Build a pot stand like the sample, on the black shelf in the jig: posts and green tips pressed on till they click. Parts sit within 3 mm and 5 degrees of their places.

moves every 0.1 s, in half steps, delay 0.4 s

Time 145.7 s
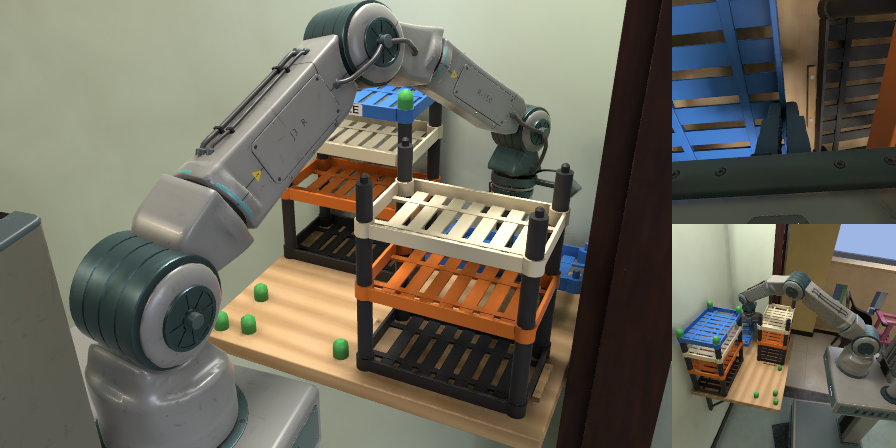C528 R566653500493598484458483411004e509558471

R493390493506502499500
R488392484506502499500
R484394475504502499500
R475400464504502499500
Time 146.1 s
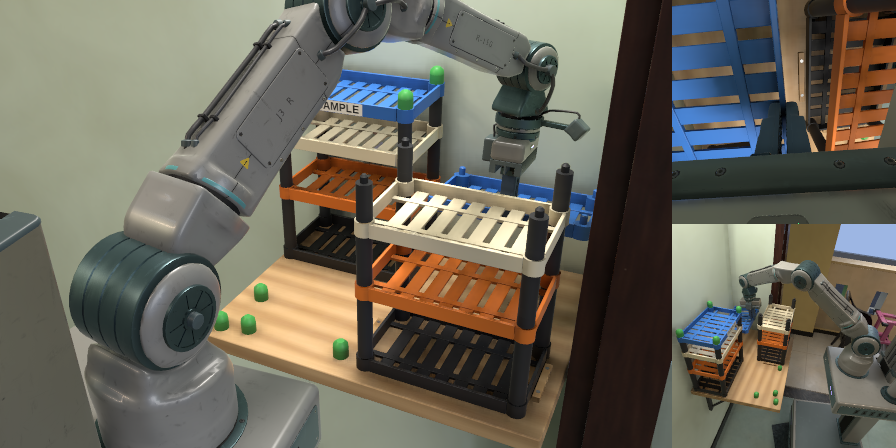C528 R566629500493599489457487411004e505546466

R470406457505500497500
R462416443505500497500
R458428435505502497500
R451442425503502496500
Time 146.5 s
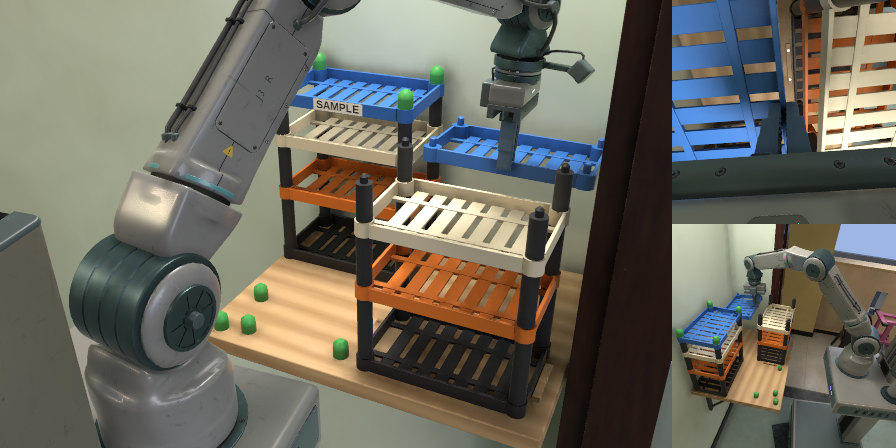C528 R562606496494600493455491411004e499533458

R448456419503500496500
R445476414505500497500
R443492412505502497500
R447508417503502496500
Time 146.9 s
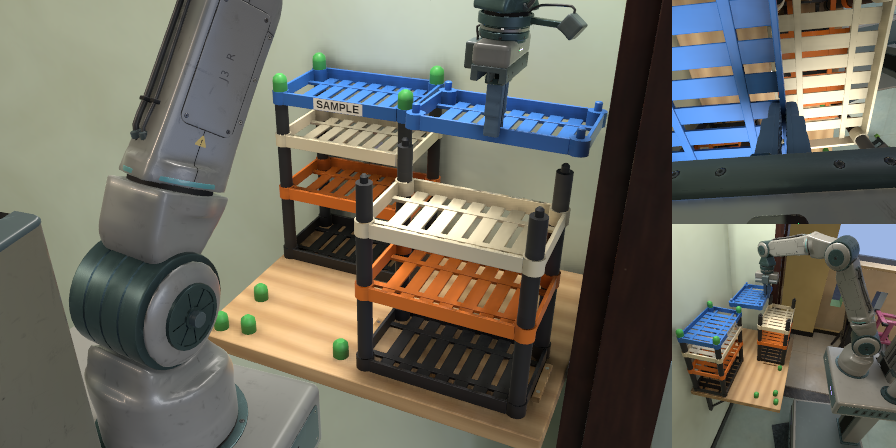C528 R553589482497600496454495411004e488519445

R455518428
R469524451
R482522471
R494514489
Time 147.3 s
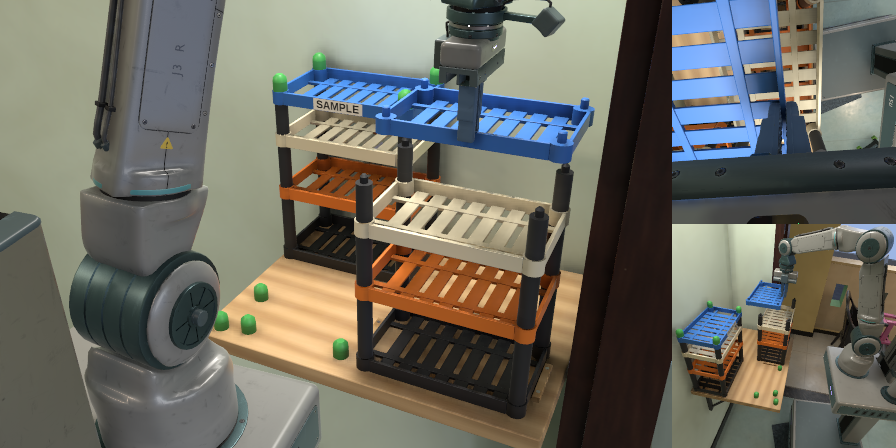C528 R541585463500600499454499411004e475508426

hold
hold
hold
R504508503502500498500
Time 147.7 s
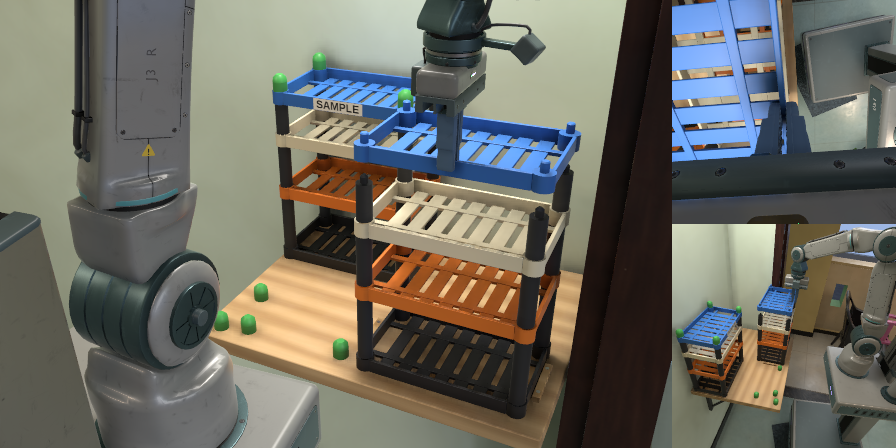C528 R535589453500600499454499411004e468504415

R504516503504500499500
R504520503
R504520503
R504520503
R502518502
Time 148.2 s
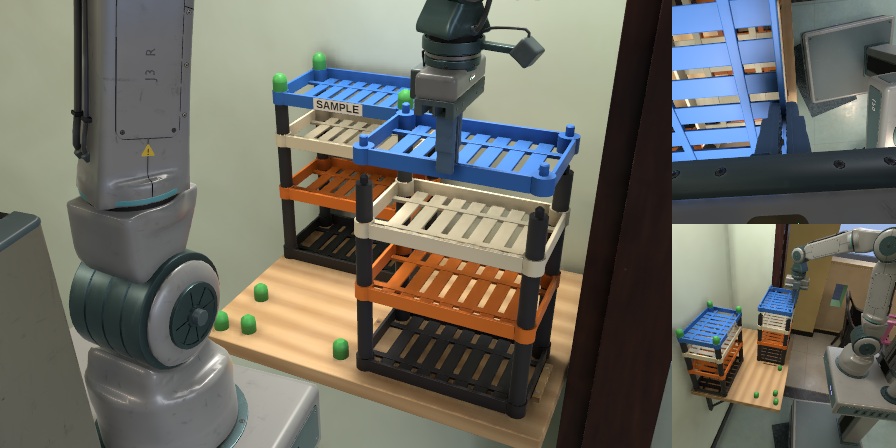C528 R535590453500600500454500411004e468504414

R502518502
R502516502
R502510500
hold
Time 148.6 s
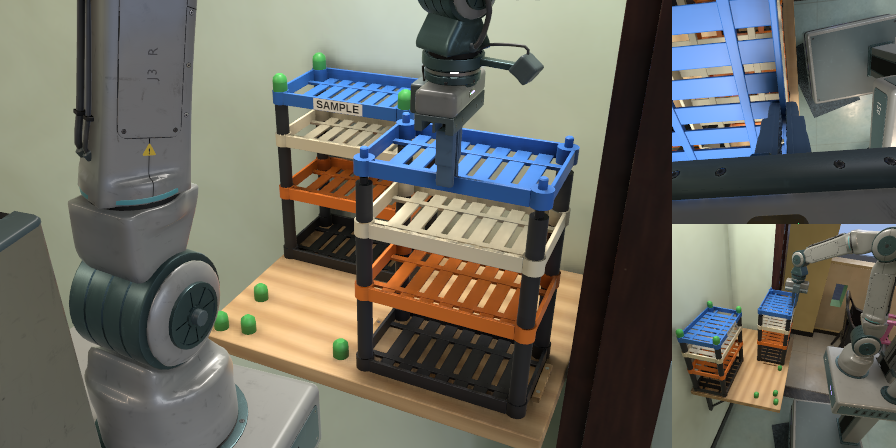C528 R535594453500600501454501411004e469505416

hold
hold
hold
R504502503500500500517
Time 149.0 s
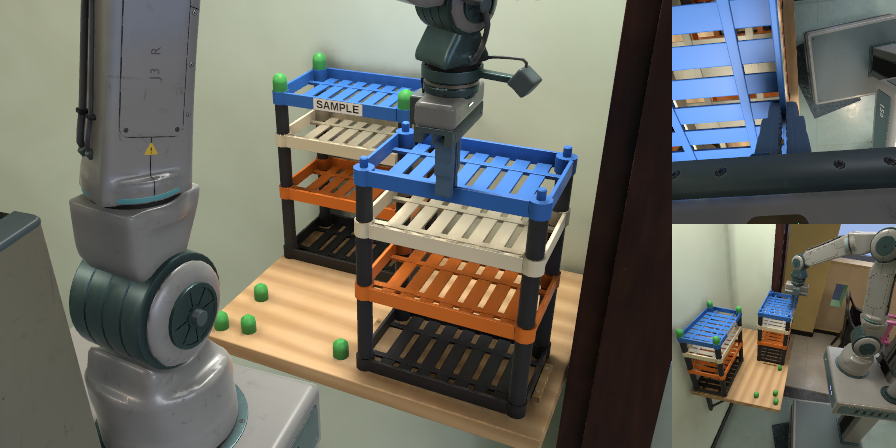C528 R535597453500600501454501411004e469505416

hold
hold
hold
R502500502
R502486502
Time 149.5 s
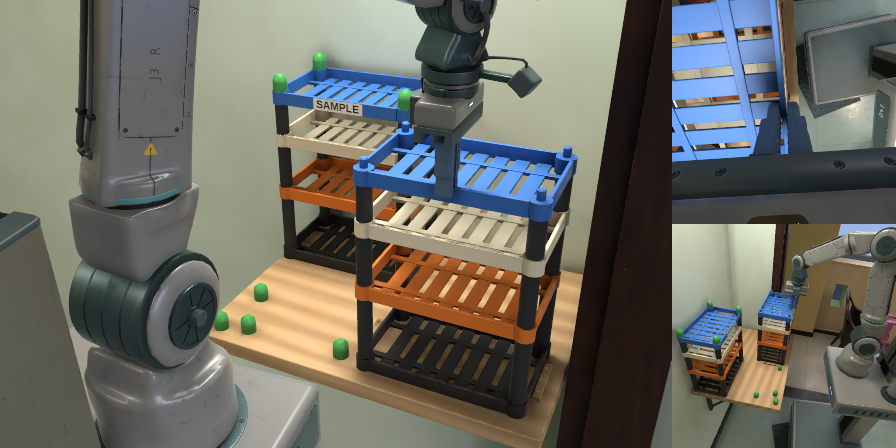C528 R535597453500600501454501411020e469505416

R501472504
R492464511
R480464523500500500516
R461468544500498500500
R442474562
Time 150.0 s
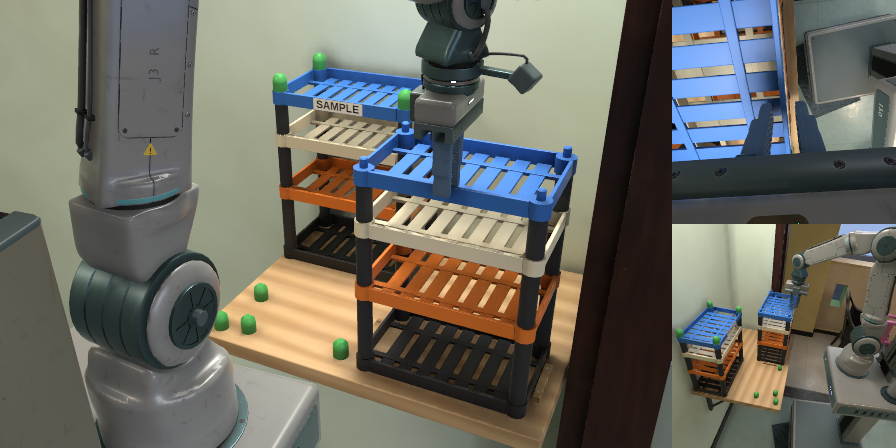C528 R535595453500600501454501411021e469505416

R427484575500496500500
R420496580500496500500
R420508580500496502500
R420520580500496502500
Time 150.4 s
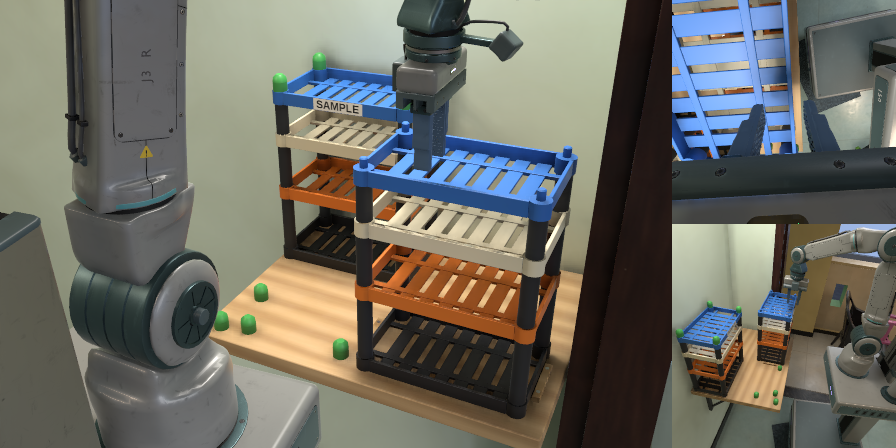C528 R528588459501600501455501411037e466504413

R422532581500494502500
R423542577
R426552573500496502500
R430560570502494500500
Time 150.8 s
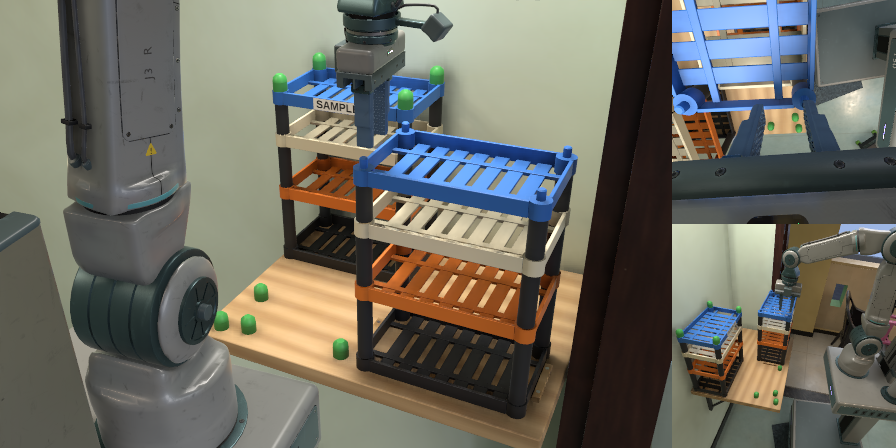C528 R511587475500600501457501410037e464504413

R433568566502494500500
R437574563500496500500
R442582560500496502500
R446588556500494502500
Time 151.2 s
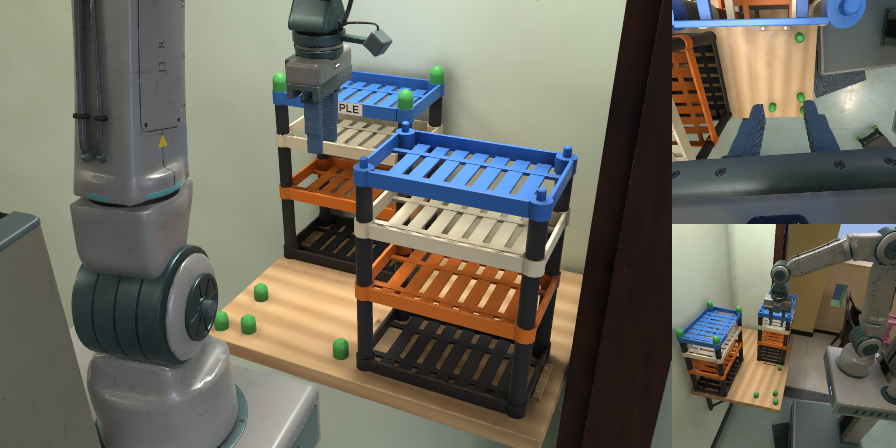C528 R494597490500600501460500408037e464505422

R452592549500494500500
R457596544
R461602538500496500500
R466606535500494500500
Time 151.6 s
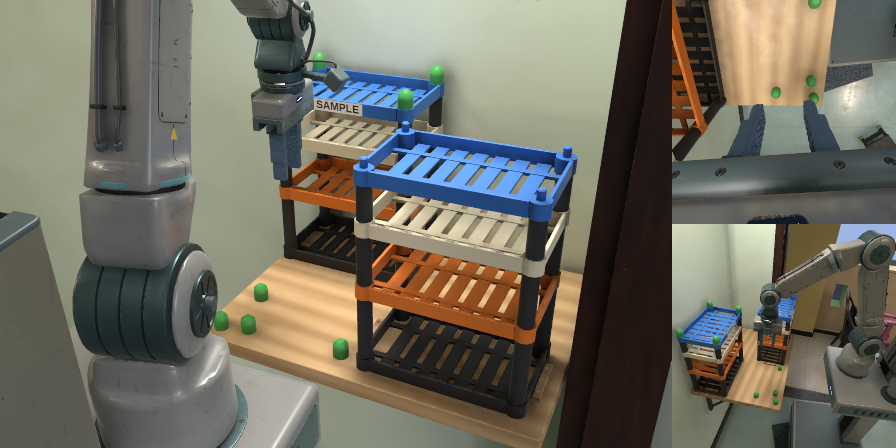C528 R481613503499600500464500407037e464509436

R473610530
R478610525500496498500
R485606518
R492596513502498500500
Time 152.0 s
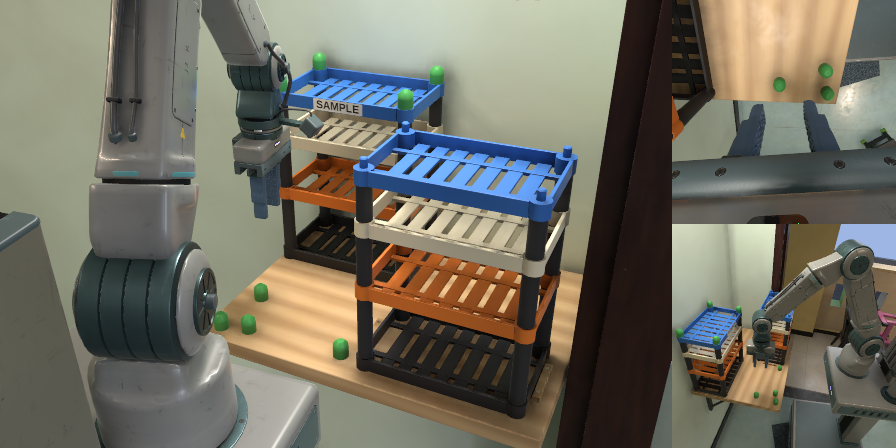C528 R471634511500600500467500406037e463517452

R497574508
R499550504500498500500
R499526504
hold
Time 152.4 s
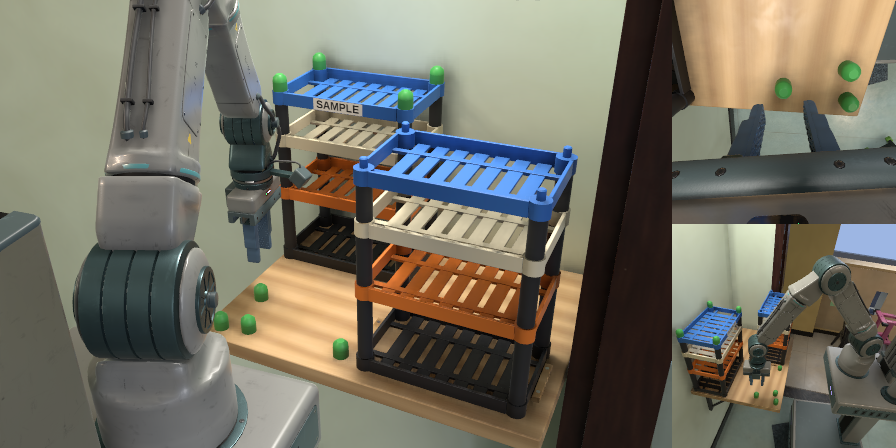C528 R467656515501600500470500405037e462529468

R502502502
hold
hold
hold
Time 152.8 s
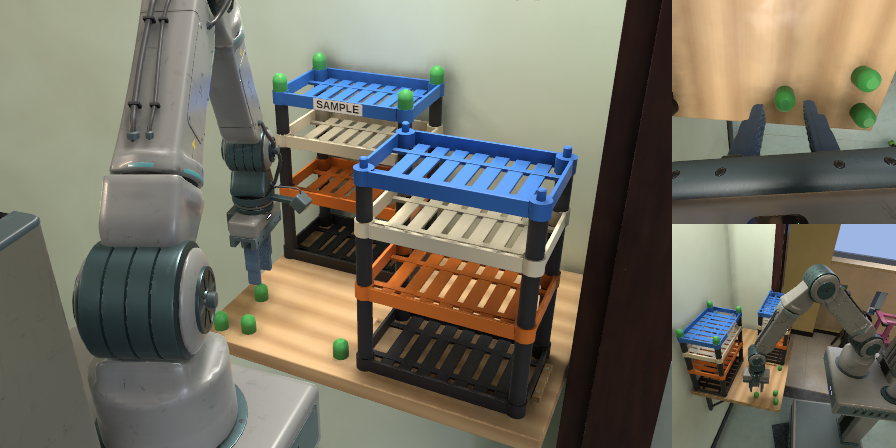C528 R467665516500600500470500404037e463535474

hold
R499504504
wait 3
R499512504
R499526504
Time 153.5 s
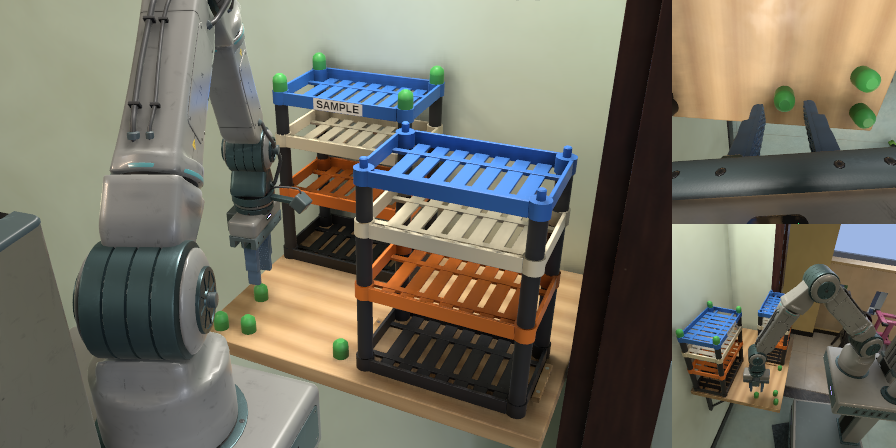C528 R466665515500600500470500404037e463535474

R499540504
R499546504
R499540504
R501528504
R502516502
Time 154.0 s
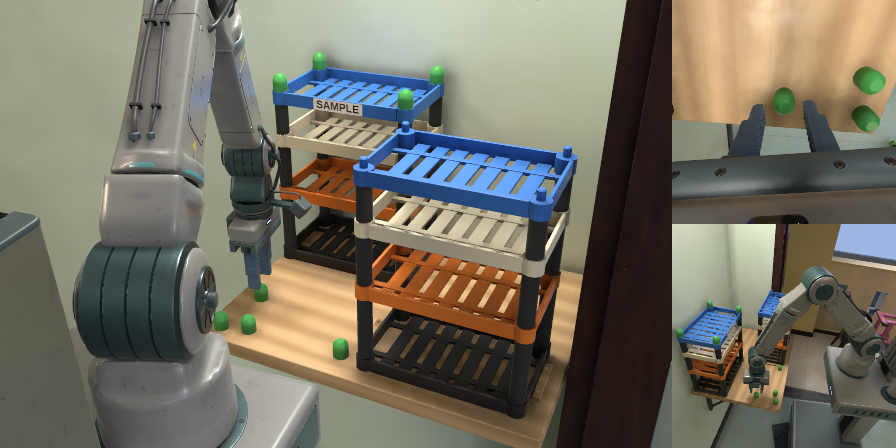C528 R466668515500600500470500404037e462537476

R502510502
hold
hold
R499502504500500502463
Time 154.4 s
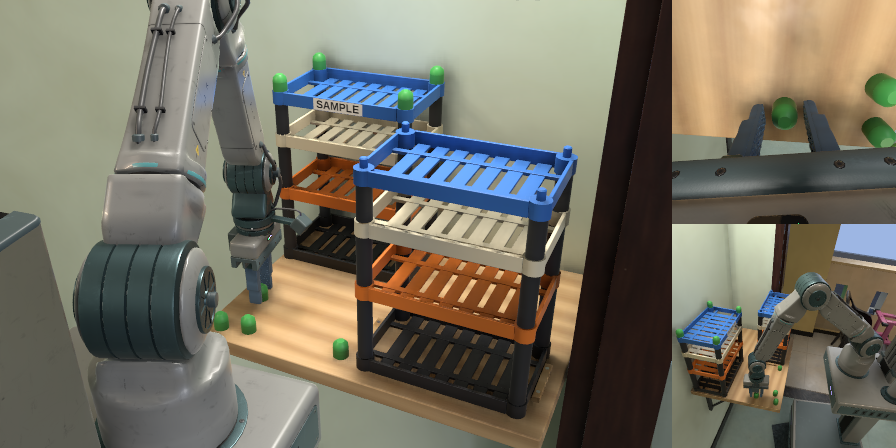C528 R466675516500600500471500404037e463542480

hold
R501504504
hold
R501502504
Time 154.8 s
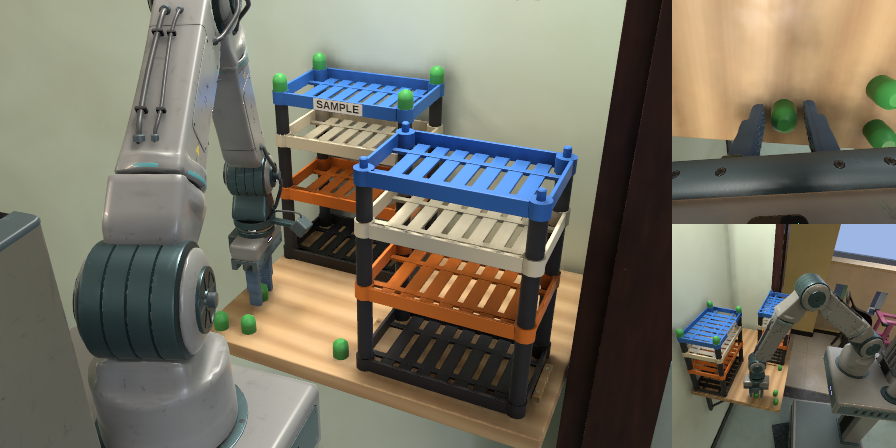C528 R466676515500600500471500404037e463543480

R502488502
R504468503
R510442500
R518420499
R531406495
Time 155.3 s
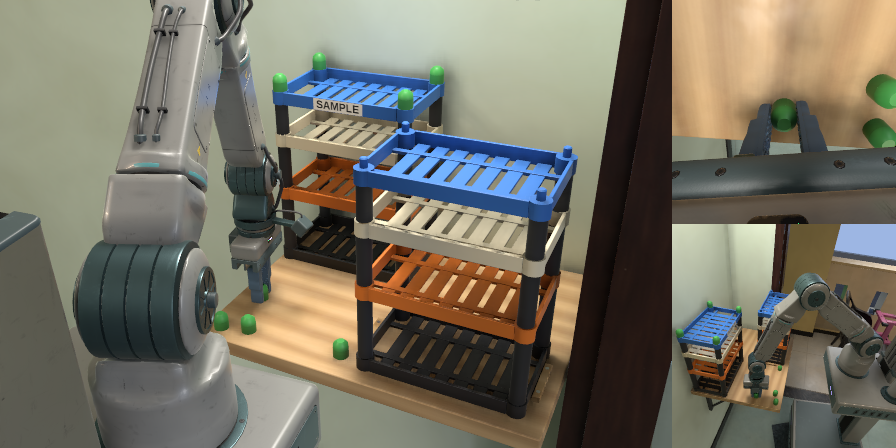C528 R466675516500600500471500404023e464543480

R540400492
R546398489
R550400490
R555402488
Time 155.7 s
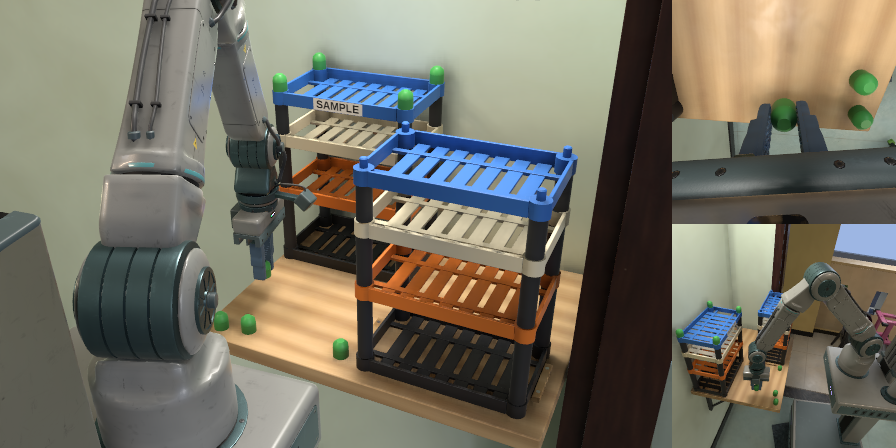C528 R469661515500600500471500404023e464534473

R558404489
R561406487
R563406486
R567408486
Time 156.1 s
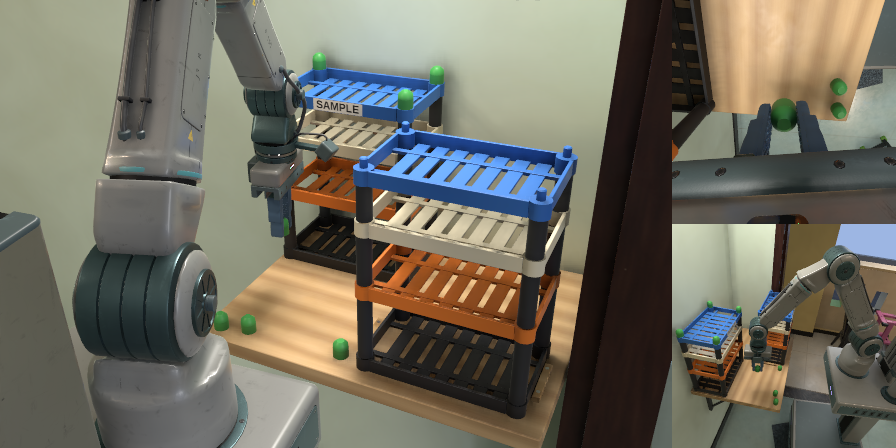C528 R479639512500600500470500404023e466522459

R569410487
R573414485
R576416482
R580420482
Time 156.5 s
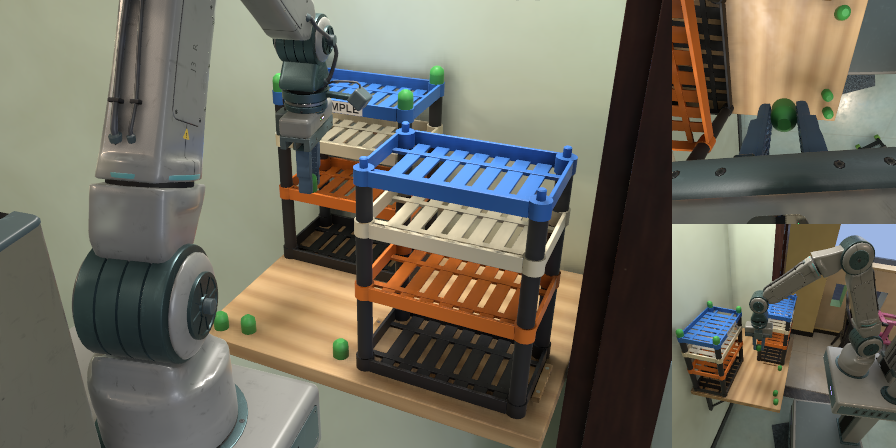C528 R491618508499600500470500404023e468515447

R582426481
R582438483
R574450483
R558470489
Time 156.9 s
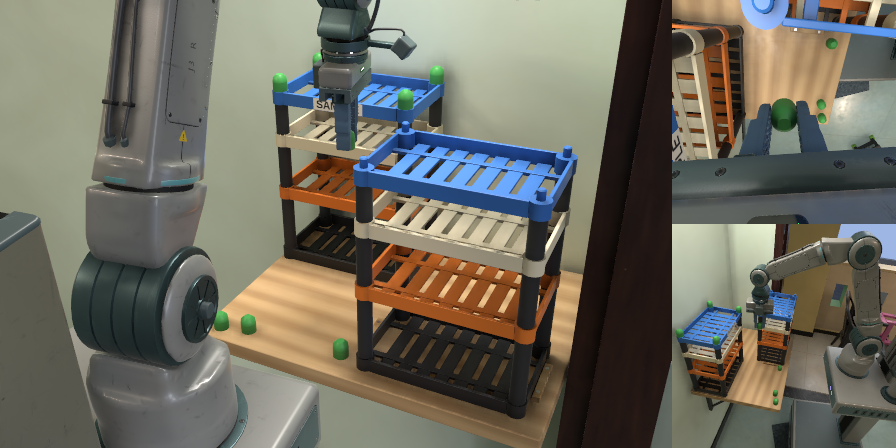C528 R507599504499600500471500404023e471511439

R539488494
R520500499
R510502502
hold
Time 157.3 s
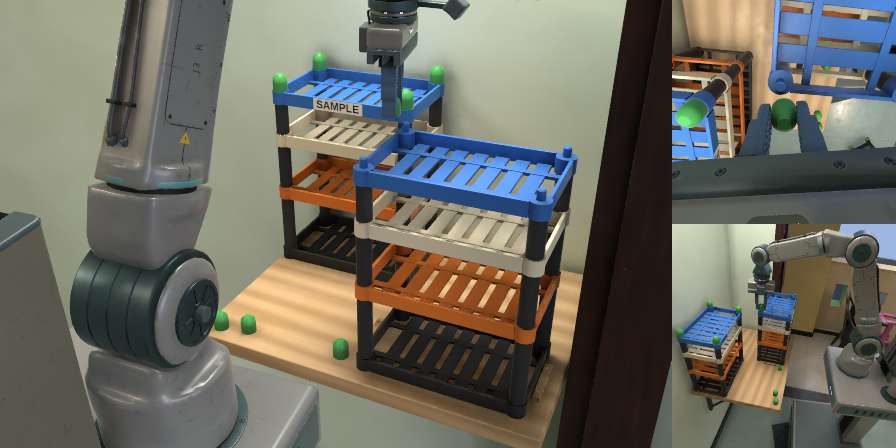C528 R523587500500600500470500404023e474511437

hold
R501512504
R501520504
R501524504
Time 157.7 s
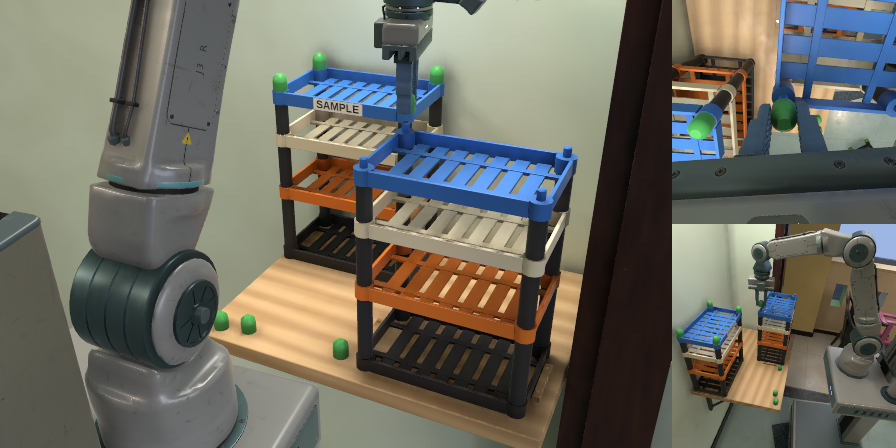C528 R526586499500600500470500404023e476512438

R501524504
R501524504
R501524504
R501526504
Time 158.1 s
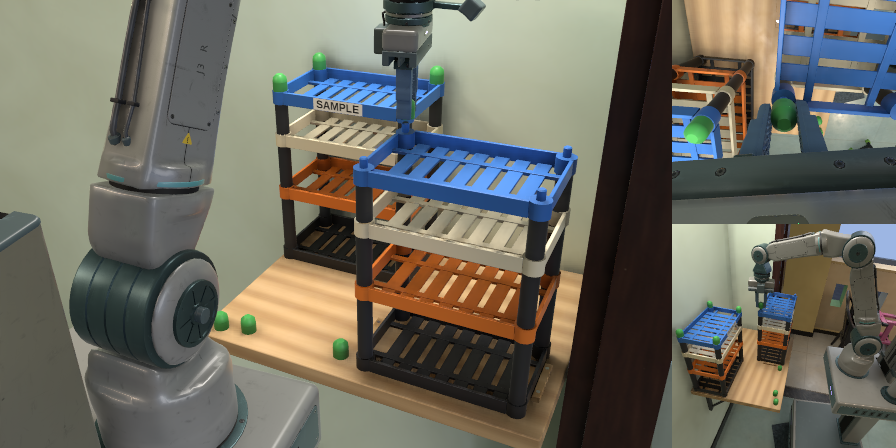C528 R526588499500600500470500404023e476512438

R503528505
R502532502
R502528502
R502528502
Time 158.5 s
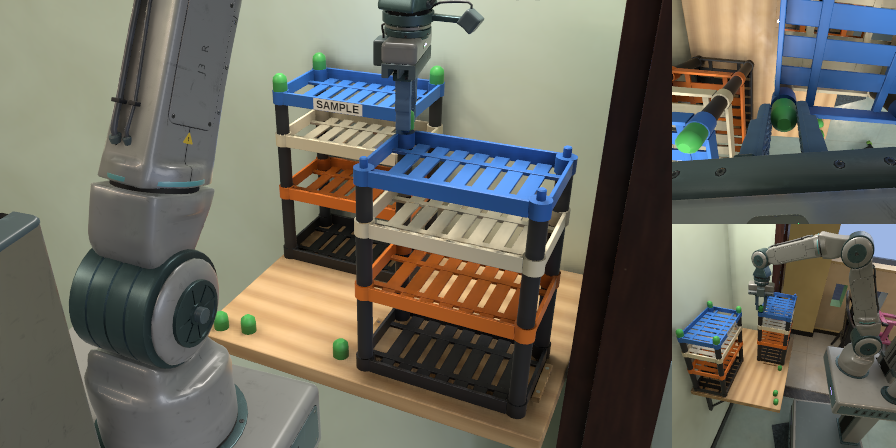C528 R526592499500600500470500404023e477512439

R502526502
R502514502
R502502502
R502498502
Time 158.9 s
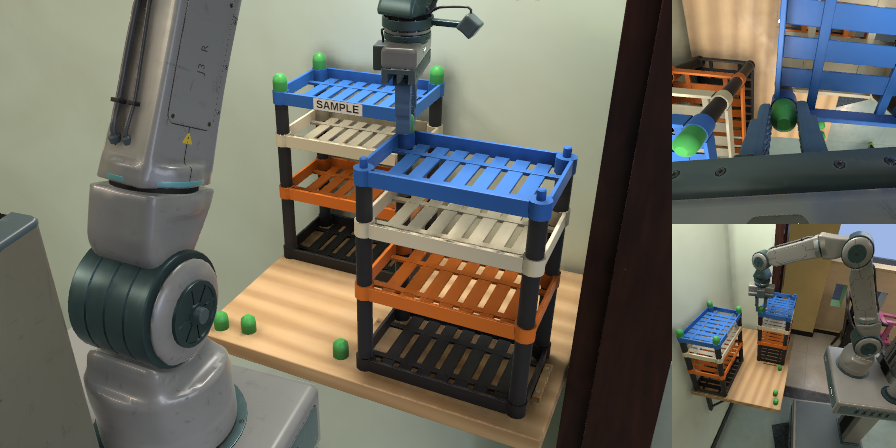C528 R526594499500600501471501404023e477513440

hold
hold
hold
hold
hold
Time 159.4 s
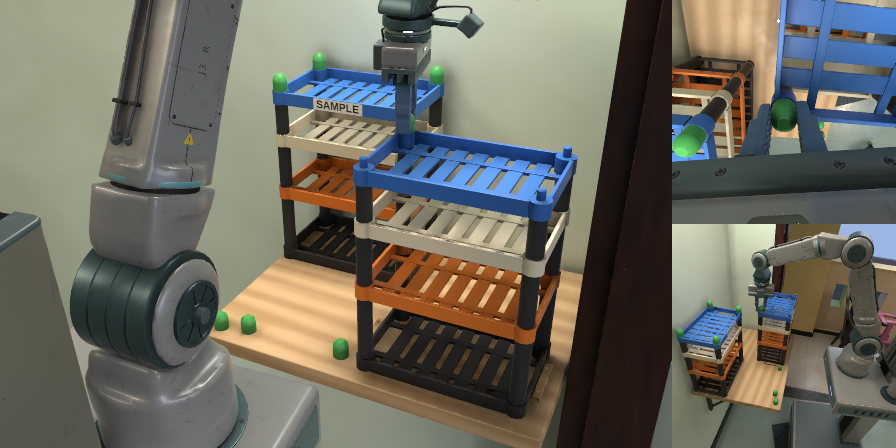C528 R526593499500600500470500404023e477513439

R504500503
R506498503
hold
hold
R501502504
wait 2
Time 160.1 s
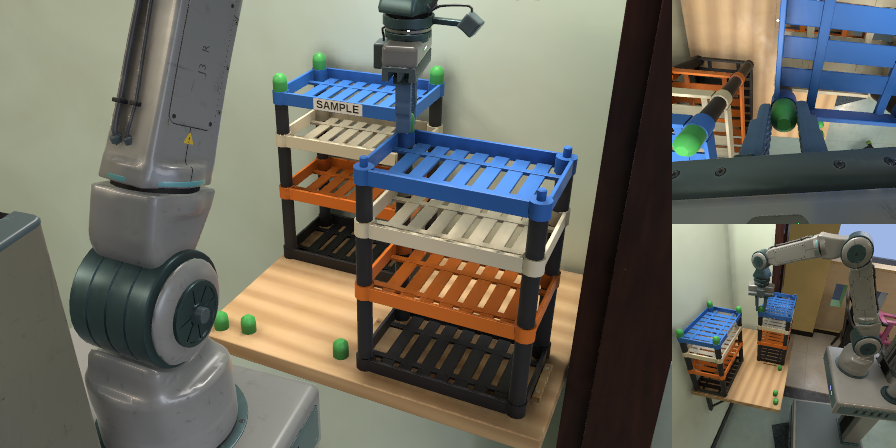C528 R526593499500600500470500404023e477513439

R502504502
R502506502500500500514
hold
hold
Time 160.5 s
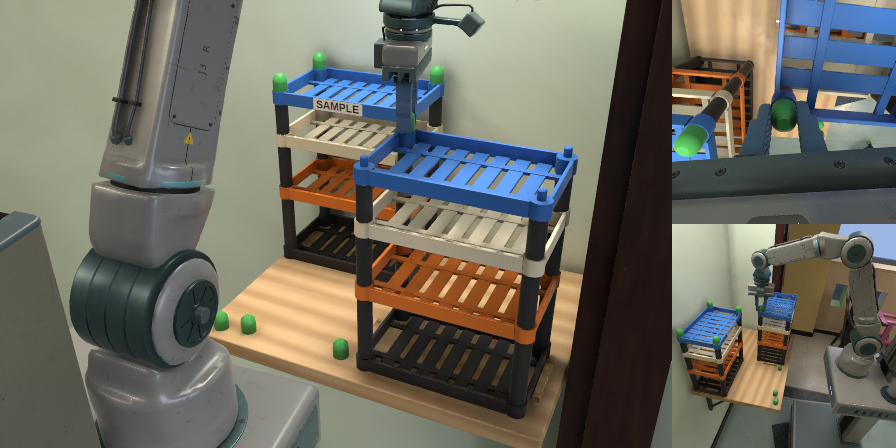C528 R526593499500600500470500404023e477513439

hold
R503492505
R503478505
R499466504
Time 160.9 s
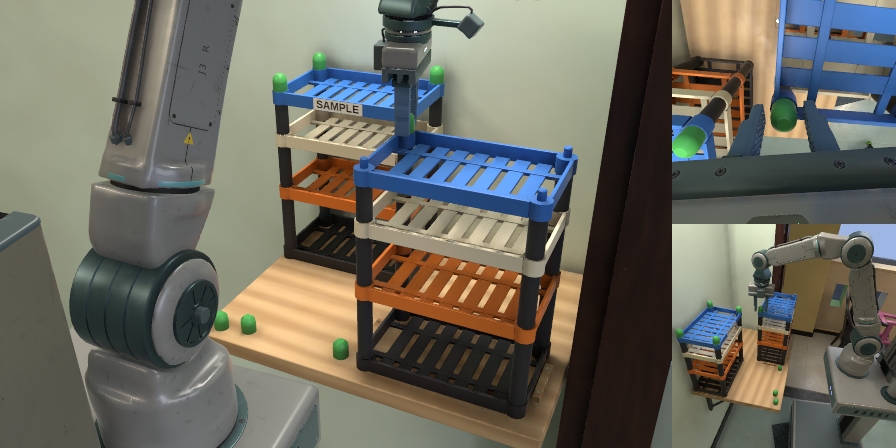C528 R526594499500600500470500404037e477513439

R493460503
R478470500
R458490497498500498500
R438514496
R422538496498500498500
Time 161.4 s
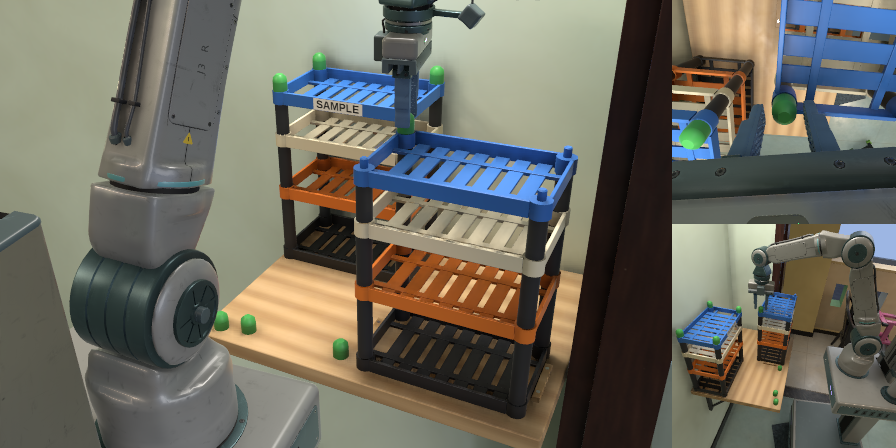C528 R526588499500600500470500404037e476512438

R418556495499500496500
R416566495499500494500
R417570497499500496500
R419572499497500495500
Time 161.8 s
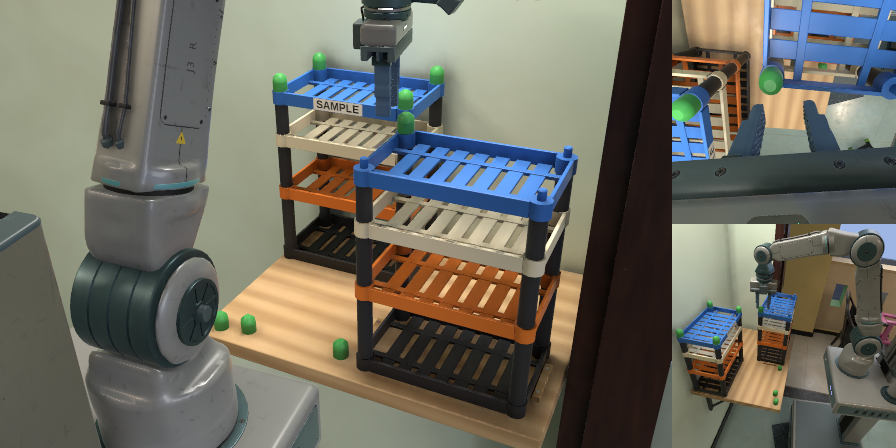C528 R517587498501600500470500404037e472510434

R423576500497500495500
R425578500499500496500
R427580499499500496500
R429582501499500494500
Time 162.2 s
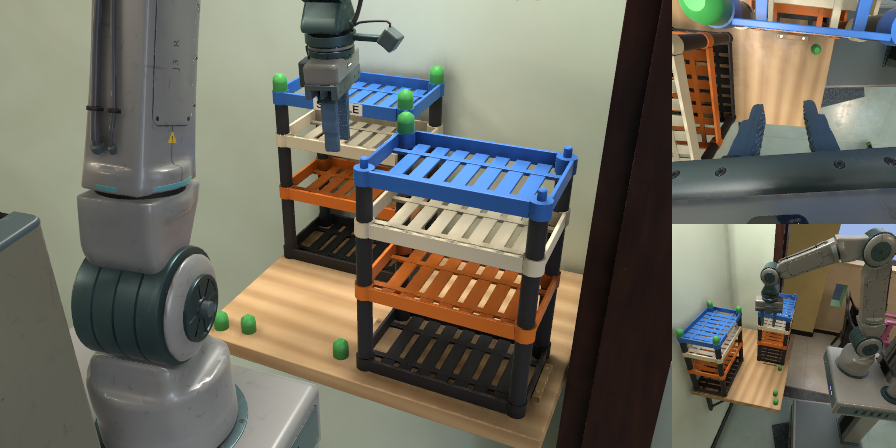C528 R497601496505600499470500405037e465508431

R431584503499500494500
R431584503499500496500
R433586503499500496500e478504513
R434588506499500496500
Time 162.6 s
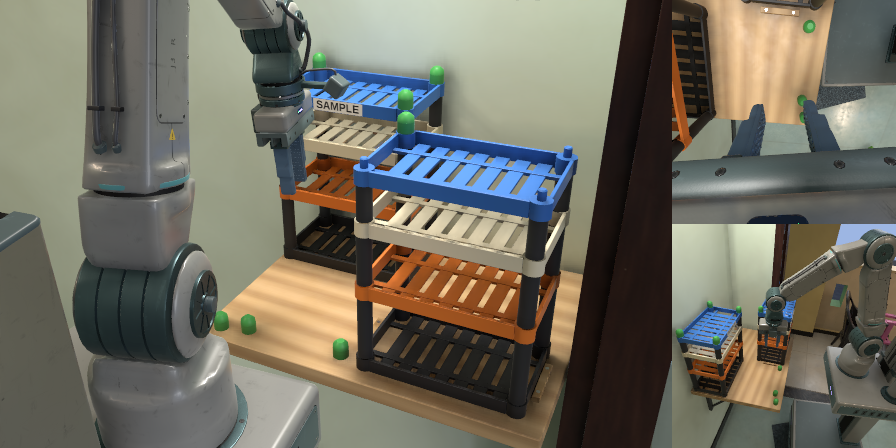C528 R483616495508600497470500404037e463509434

R436590506499500496500
R440592507499500496500
R446590506499500496500
R456586507
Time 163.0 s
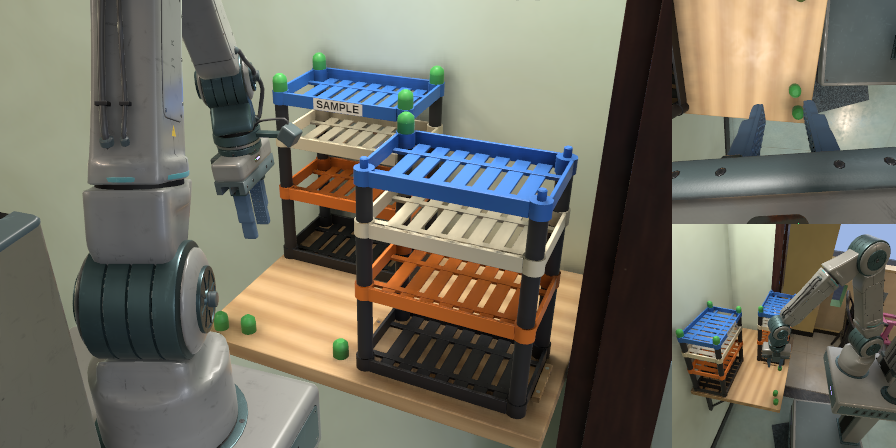C528 R468634495513599496470500405037e459513445

R469572505500500498500
R483552505
R493532503
R500516502
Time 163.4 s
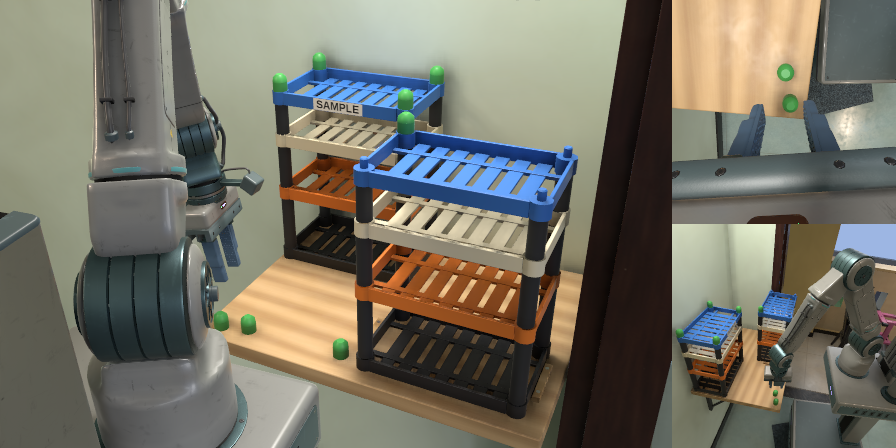C528 R455653495516599495470500405037e451522460

hold
hold
hold
R501502504
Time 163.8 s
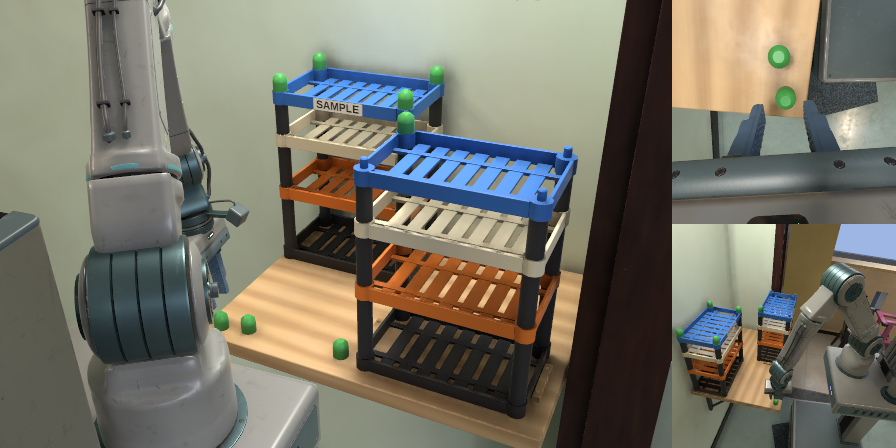C528 R450664496517598495470500405037e446529468

hold
R499504506
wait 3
R502512500
R504524501
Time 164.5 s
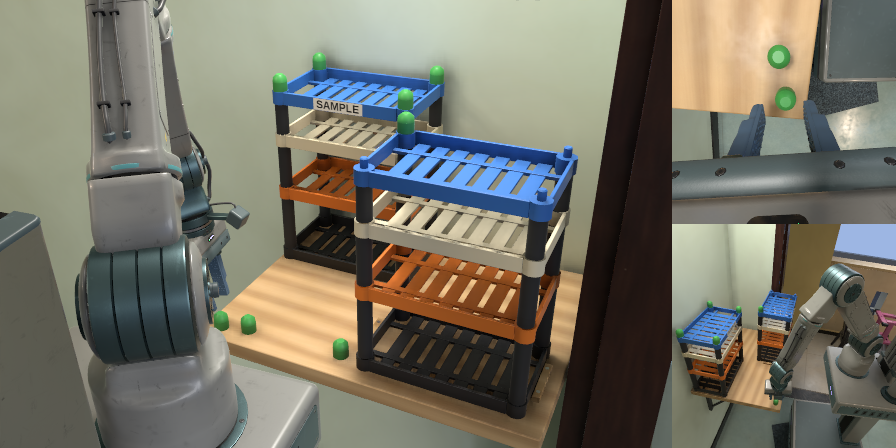C528 R450665496517598495470501405037e446530468

R506538499498500500500
R508544501
R506540501
R504528503
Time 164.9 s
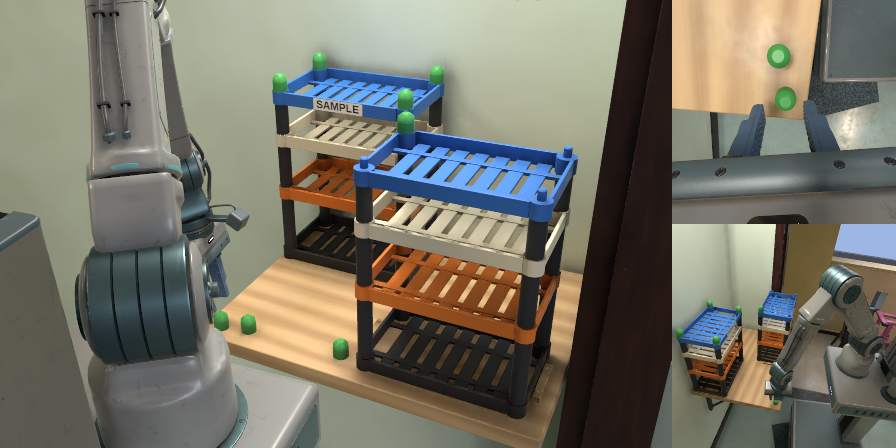C528 R451666496517598495470501405037e445530469

R504516503
hold
R502506502
R500504502500500500463
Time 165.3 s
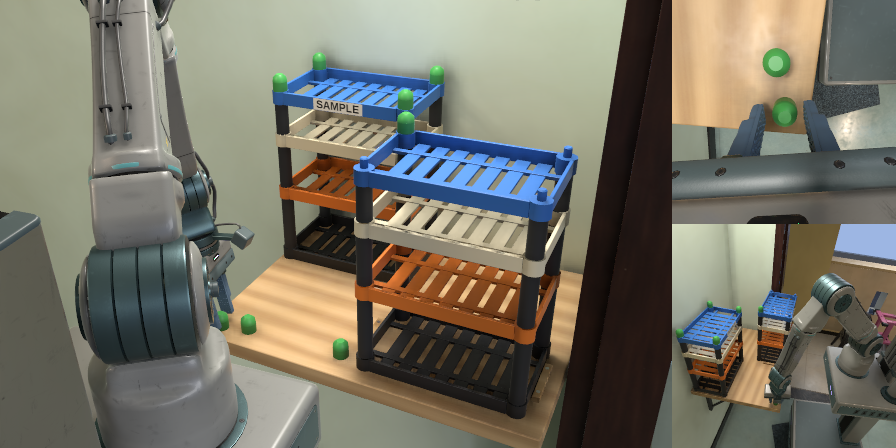C528 R452674495517598495470500405037e444536474

hold
R501502504
hold
R501500504
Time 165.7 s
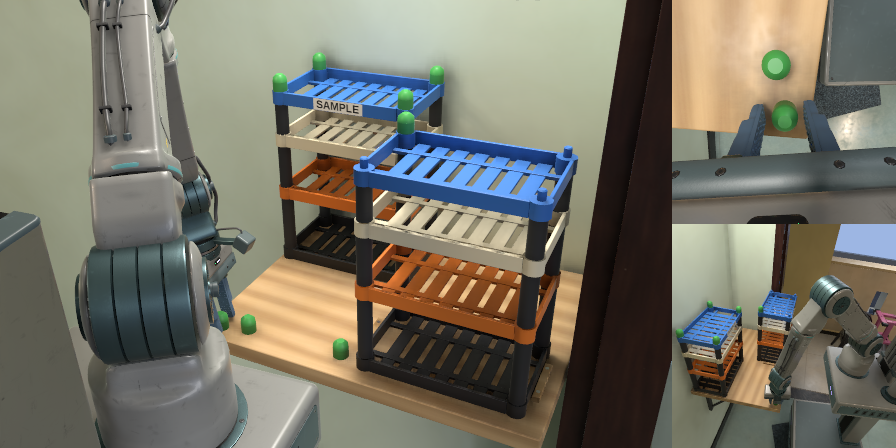C528 R452675495517598495470500405037e444537475

R502486502
R506468501
R517444497e509430431
R528424490e522416412
R539410486
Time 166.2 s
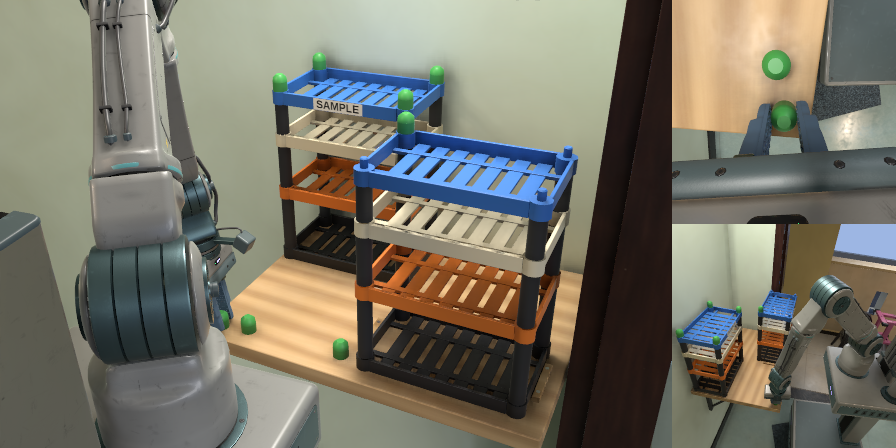C528 R452674495517598495470500405024e444536474

R545402483
R550400482
R552400480
R552402480498500498500
